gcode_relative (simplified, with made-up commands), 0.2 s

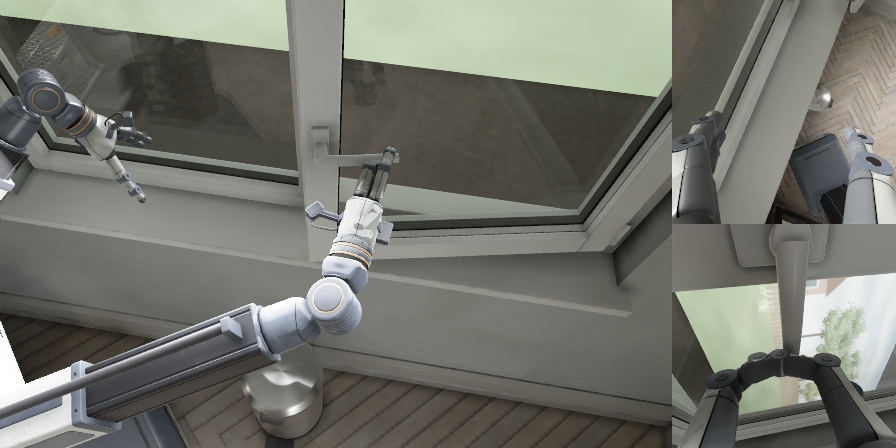R 838 -235 1310, 79 60 13, -8 -11 99, 0, tips 0 -6 140, 12 -21 103, -12 21 147. L 549 177 1080, 37 -19 -91, -44 -90 1, 126, tips 0 75 145, 12 -74 147, -12 -74 147. Camera 469 -618 1944, 32 43 -84, 82 -58 1

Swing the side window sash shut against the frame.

T1 G91 G1 X19.3 Y30.4 Z-0.1 A-0.1 B-0.1 C-4.0 S0.0
T2 G91 G1 X0.0 Y-0.1 Z0.0
